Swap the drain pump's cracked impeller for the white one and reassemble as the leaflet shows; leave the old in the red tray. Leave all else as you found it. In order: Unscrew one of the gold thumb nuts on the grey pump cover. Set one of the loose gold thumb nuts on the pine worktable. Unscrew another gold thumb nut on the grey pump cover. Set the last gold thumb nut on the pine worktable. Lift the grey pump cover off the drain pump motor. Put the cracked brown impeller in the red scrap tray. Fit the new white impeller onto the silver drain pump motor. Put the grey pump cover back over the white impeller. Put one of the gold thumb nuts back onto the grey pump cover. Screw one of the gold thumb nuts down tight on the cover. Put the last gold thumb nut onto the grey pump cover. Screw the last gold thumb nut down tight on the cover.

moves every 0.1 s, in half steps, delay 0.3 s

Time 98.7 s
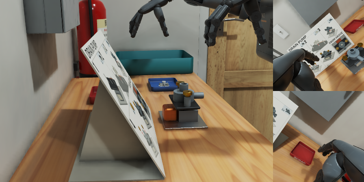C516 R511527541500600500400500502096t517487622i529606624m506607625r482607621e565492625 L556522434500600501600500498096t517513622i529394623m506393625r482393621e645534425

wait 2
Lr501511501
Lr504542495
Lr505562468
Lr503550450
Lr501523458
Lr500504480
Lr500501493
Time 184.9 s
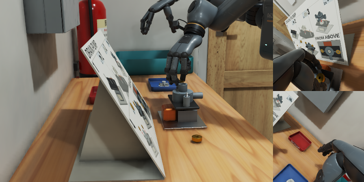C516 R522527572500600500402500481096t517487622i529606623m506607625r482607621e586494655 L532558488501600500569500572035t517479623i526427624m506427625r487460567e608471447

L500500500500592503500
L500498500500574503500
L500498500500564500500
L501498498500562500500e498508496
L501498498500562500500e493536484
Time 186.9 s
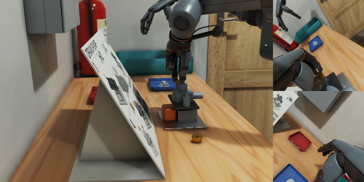C516 R522527572500600500402500481096t517487622i529606623m506607625r482607621e586494655 L533558488500600501509501400019t517469623i525435624m506434624r487460566e613495432

L497502500499422502500t501487497i499507498m500507498r500500497
L496502499499428502500t501486496i499508498r500500497
L496504499500430500500t500485496e520480501
L494502498502430501500t500484495i499509498m500508498r500499498
L494502498502428501500t500483495r500499498e503492503
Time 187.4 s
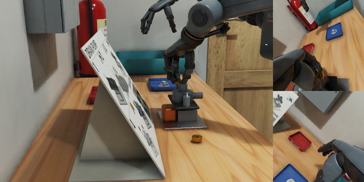C516 R522526572500600500402500481096t517487622i529606623m506607625r482607621e586493655 L533558488500600499564499423017t518469623i525435624m506435624r487460561e624488429

L493504497500424500500
L493504497500414500500
L493504497500400500500t501482494m500506497r500499499
L491504495500390500500e430492536
L491506495498384499500e413486553
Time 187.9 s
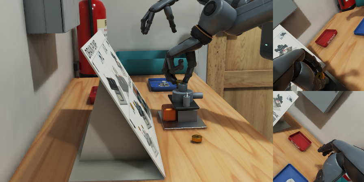C516 R522526572500600500402500481096t517487622i529606623m506607625r482607621e586494655 L533558489501600500598499478017t517470623i525437624m506436624r487459557e626485429

L492506494498380499500i500505498m500505498r500499500e409488565
L494506495497380497500e411496572
L495506493497382497500e418502575
L497506495498382496500e428508573
L498506496498382496500e439496579
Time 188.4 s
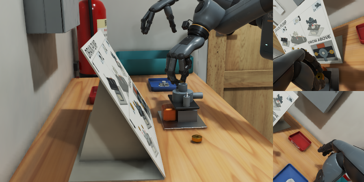C516 R522526572500600500402500481096t517487622i529606623m506607625r482607621e586494655 L532559489500600502571499570017t516471623i525438624m506437623r486458557e608483439

L500508497499386494500t505480494i500504499e453470593
L501502498500422497500e472464575
L500496500500466497500e491476539
hold
Lt503483494i499507498m500508497
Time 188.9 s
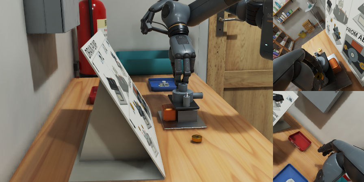C516 R522526572500600500402500481096t517487622i529606623m506607625r482607621e586494655 L531559488499600500471500596017t515470623i525438623m506436623r486457557e592480460

hold
hold
L501498498e502492507
L501494498e503486513
L500494500e503486513
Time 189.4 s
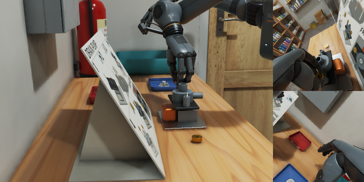C516 R522527572500600500402500481096t517487622i529606623m506607625r482607621e586494655 L531558488500600499457500590017t516469623i525436624m506435624r486457557e591477465

L500494500e502488510
Le501492506
hold
hold
hold
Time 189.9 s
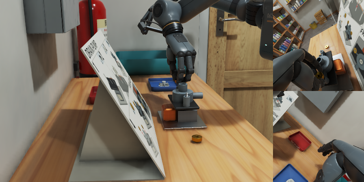C516 R522526572500600500402500481096t517487622i529606623m506607625r482607621e586494655 L531557487500600499457500590017t517469623i525436624m506435624r486457557e591474467

hold
L502492501
L500484503500504500500
L501470508500520500500
L504464521500538500500
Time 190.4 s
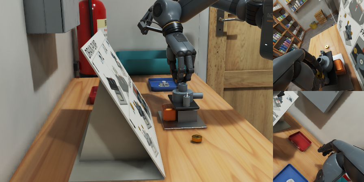C516 R522527572500600500402500481096t517487622i529606623m506607625r482607621e586493655 L531557487500600499457501590017t517469623i525436624m506435624r486457557e591474468

L507472555502556501500
L509492587502572501500e510478516
L509514597499584502500e505484517
L508536589499590502500e501496506
L503568557500592503500e498512483
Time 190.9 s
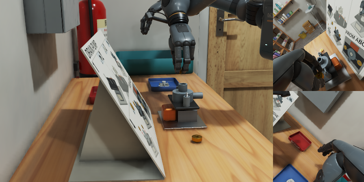C516 R522527571500600500402500481096t517487622i529606623m506607625r482607621e586493655 L532550496500600500489500599017t517469623i525436624m506435624r486457557e594469467

L501596524502588501500e496528466
L501602506502578501500e496538458
L500596500502566501500e493540464
L500576500502540501500e491534480
L501554498t502488497i500506499m500506498
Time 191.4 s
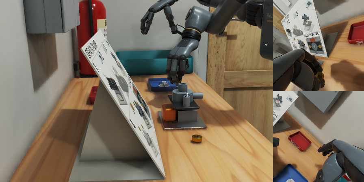C516 R522527572500600500402500481096t517487622i529606623m506607625r482607621e586494655 L534567512500600499565500576017t517469623i525436624m506435624r486457557e594470467

L500532497502502501500t501496499i500502499m500502499
L498518499t500501500i500499500m500499500
Lt500501500
Lt500501500i500498500m500498500
Lt500502500i500498500m500497500
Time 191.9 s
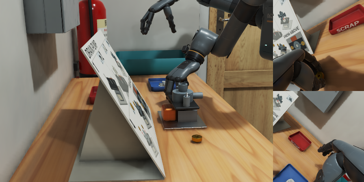C516 R522527572500600500402500481096t517487622i529606623m506607625r482607621e586494655 L534582512500600500582500557018t517470623i525435624m506434624r486457557e591479462

L501500498t500506500i501494500m500494500r500501501
L501494498t500508500i501494500m500494500r500501505
L500486500m500496500r500503507
L500478500i500498500r500502507
L500472500r500501505
L500480500
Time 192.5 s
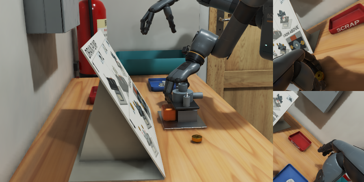C516 R522527572500600500402500481096t517487622i529606623m506607625r482607621e586494655 L534582512500600500582500557031t517476623i526429624m506428624r487458558e591479462

Lt500501500i500499500
Lr500500501
hold
L500496500t500502500i500499500m500499500
L500480500
L502460501500502500500e517474495
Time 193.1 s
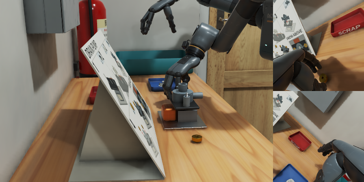C516 R522527572500600500402500481096t517487622i529606623m506607625r482607621e586494655 L534577512500600500582500557037t517480623i526426624m506426624r487460566e593477461

L503442500500508500500e528466491
L501426498500514500500e539464480
L501410493500522500500e554462469
L499404482500530500500e565464458
L499424450500534500500e576484438
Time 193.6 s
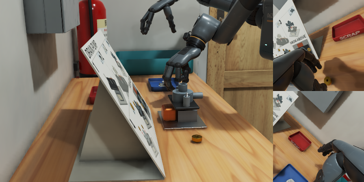C516 R522527572500600500402500481096t517487622i529606623m506607625r482607621e586494655 L534568512500600500584500554039t517481623i526425624m506425624r487460567e597472460

L498454416498534499500e582508425
R500500497 L499480393498532499500e583524423
L497496389500528500500e579532431
L498502395500526500500e572540440
L499502406500524500500e560544451
